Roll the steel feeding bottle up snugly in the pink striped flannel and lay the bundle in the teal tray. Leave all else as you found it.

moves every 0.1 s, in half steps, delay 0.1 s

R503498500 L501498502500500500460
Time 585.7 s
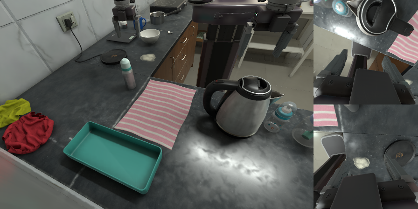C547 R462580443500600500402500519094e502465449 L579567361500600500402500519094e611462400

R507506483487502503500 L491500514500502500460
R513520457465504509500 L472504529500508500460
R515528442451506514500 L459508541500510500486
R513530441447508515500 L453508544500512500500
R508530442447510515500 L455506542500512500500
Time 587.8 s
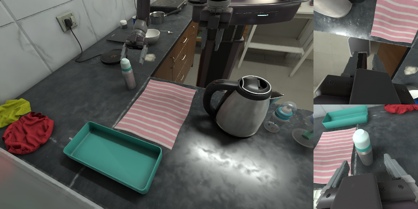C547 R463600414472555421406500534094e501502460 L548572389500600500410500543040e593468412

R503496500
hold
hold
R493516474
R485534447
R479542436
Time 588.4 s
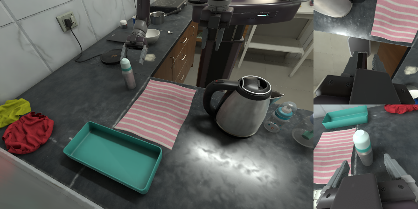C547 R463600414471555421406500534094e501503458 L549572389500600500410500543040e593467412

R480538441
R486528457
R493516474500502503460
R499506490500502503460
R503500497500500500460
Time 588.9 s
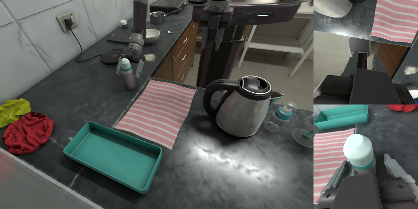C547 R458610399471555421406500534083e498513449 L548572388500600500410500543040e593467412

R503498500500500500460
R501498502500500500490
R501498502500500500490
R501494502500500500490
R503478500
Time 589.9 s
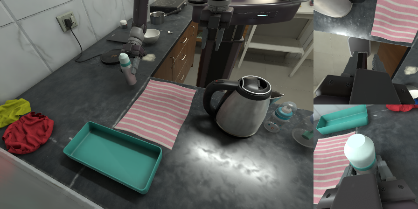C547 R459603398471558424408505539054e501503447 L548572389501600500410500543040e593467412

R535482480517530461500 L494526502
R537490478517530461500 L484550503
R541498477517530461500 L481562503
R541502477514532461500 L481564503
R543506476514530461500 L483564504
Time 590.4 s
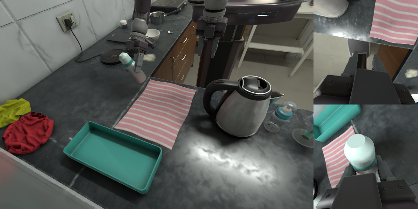C547 R469599392476579443430527566054e507489437 L546581389501600500409501543040e588474410

R544506478514530461500 L483564504
R544506478517530461500 L483562504
R544506478517530461500 L483562504
R546508476514530461500 L483564504
R546506476514532461500 L484560506
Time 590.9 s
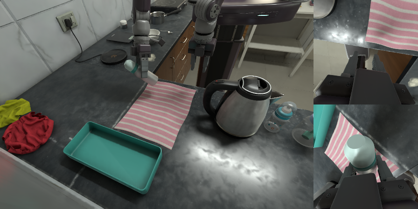C547 R480601386493592461464534587054e503482423 L540599389501600500409501543040e579488408

R546504476514532461500 L491536505
R546504476514532461500 L498510501500500503500
R544506478514532461500
R544508478516530460500 L504496502
R541512477517530461500
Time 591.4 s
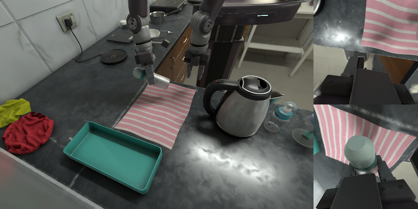C547 R492604379518595473502527596054e499483411 L537607390500600500409500543040e576495407

R540516479515532463500
R537520481514532461500
R531526484514530464500
R522532489510524472500
R515534493505516482500
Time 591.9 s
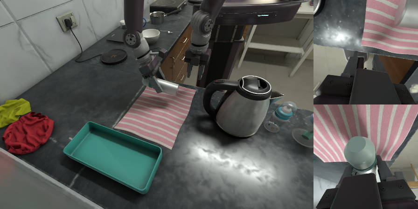C547 R501609374542588478533508594054e496495405 L538607390500600500409500542040e576495407

R507522496502508490500
hold
hold
hold
hold
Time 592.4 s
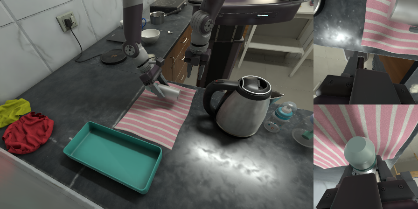C547 R504615372550584477542500591054e494502404 L538607390500600500409500542040e576495407

R504512502
R508526501
R510530499
R511526501
R508518501
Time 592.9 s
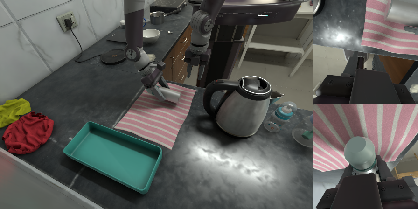C547 R505620372550584477542499591054e493506403 L537607390500600500409500542040e576495407

R507510502
R504506502500498500490
R503504503500498500525
hold
hold
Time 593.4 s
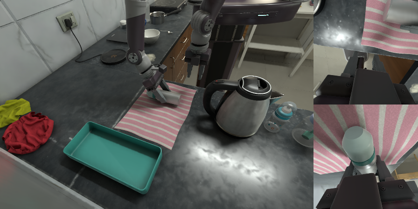C547 R506623372550584477541500591055e493509402 L538607390500600500409500542040e576495407

R503498500
R501492502
R497472505
R489450509500498503500
R486442515497480508500
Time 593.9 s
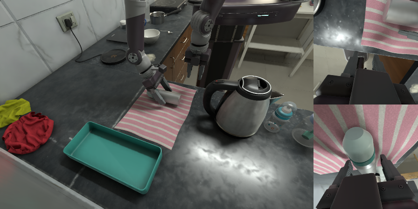C547 R505621372550584477541500591076e493507402 L538607390500600500409500542040e576495407

R484442522495462515500
R481448530494448521500
R482454540493442522500
R482466553491438524500
R482480561493438525464
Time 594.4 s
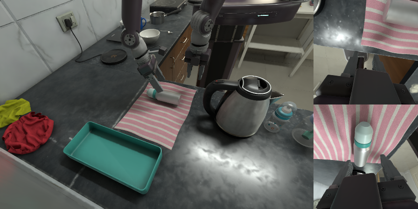C547 R501609377544589487513508599076e496492406 L538607390500600500409500542040e576495407

R484494564494438524500
R486502566494438524500
R486506566491438524500
R487508564491438524500
R487510564493440525500 L507500502
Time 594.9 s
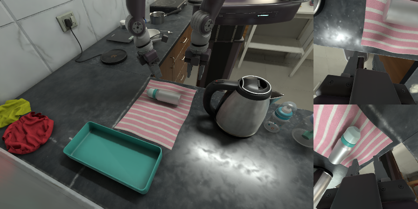C547 R496606393527596500456512589040e498484410 L538607390500600500409500542040e576495407

R487508561493442525500 L510504502
R491506550493452519500 L510504502500498500500
R495504536495462515500 L507502502
R496504532496468514500 L507500502
R497504530498472513500 L507502502
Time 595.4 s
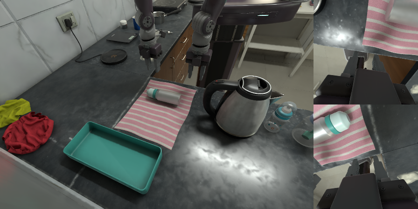C547 R491608408506600501416504554040e497481415 L539608390500600500409500542040e577495407

R499504520498482507500
hold
R504500505
hold
hold
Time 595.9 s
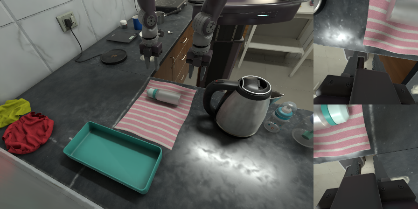C547 R490609412500600500409500541040e497482418 L539609390500600500409500542040e577495407

hold
hold
R504498502
L503498503
hold
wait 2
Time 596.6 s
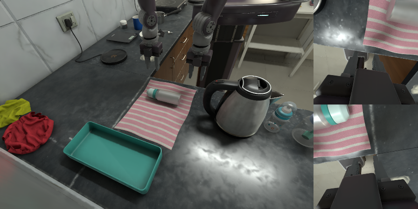C547 R491609412500600500409500541040e498482418 L540609390500600500409500542040e577495407

R500530500e498534501 L501530502e499502498
R499562498 L500560503
R497574500 L500574503
R497568500 L498568501
R501550502 L500550503
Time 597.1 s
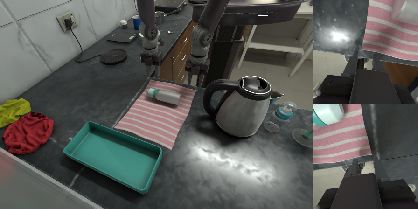C547 R490622412501600500409500541040e497493417 L539621390501600501409500542040e573504406

R504528502 L503530503
R503510500 L504512502
hold
R501504502 L504508502
hold
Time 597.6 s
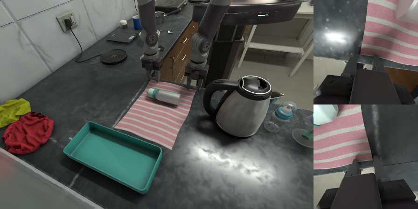C547 R490627412500600500409500541039e498500418 L539626390499600500409499542040e572510405

hold
R504506502 L504508502
R506506500501500502487 L503508503500500497487
R509506498 L498508504
R510506496501500502490 L497508505500500497485
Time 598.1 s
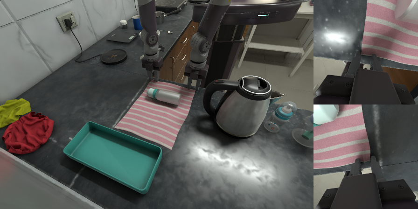C547 R491627412501600500409500541027e498500418 L538626391499600500409499542027e572510405

R513506497500500500490 L495508507
R514506498498502501491 L495508507500500497493
R517506496498502501492 L491508508500500497493
R516506497501500502495 L491508508
R513506499
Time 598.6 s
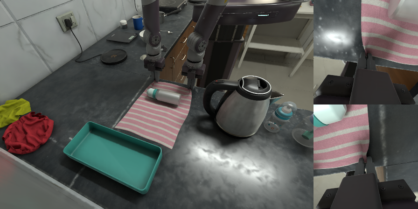C547 R493627410500600499409500542009e502501418 L535626392499600499409500542006e571511407

L500508503
hold
R506506500
hold
hold
R507500508 L507502508
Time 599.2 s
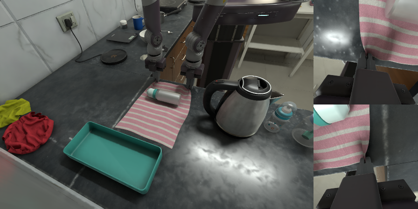C547 R494627410499600500409500542003e501500416 L534626392499600499409500542006e571512408

R512496516 L510498515
R516494531 L518496530502500499495
R518492542 L524492540
R520492544 L524490543
R516486534 L518486532
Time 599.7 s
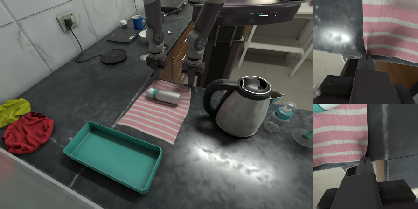C547 R496626415500600500409500542003e503499420 L537625398500600500409500542002e570508410

R501462504 L506464500
R483440475e495446488 L494442468e506480495
R476440457 L486440451
R475452450 L484452448
R474464446 L480462446
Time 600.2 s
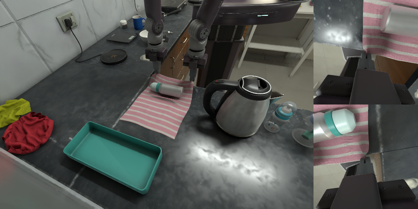C547 R495616414500600500409500542003e504489421 L537615396500600500409500542002e573500410

R474472446 L478472445498500501500
R475478444 L477480443
R472484437 L473486436496500501500
R468492430 L468492427494500502500
R468500430 L469502428494500502500
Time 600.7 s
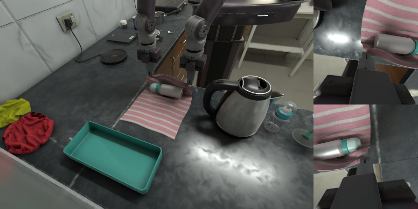C547 R487609399500600500409500542003e506486416 L531608380500600499409500542002e575503403

R472508437 L473510436494500502500
R478512450 L479514449494500502500
R484512463 L484514463493500504500
R489508475 L490510477
R495506486498500501521 L495506486497500503522
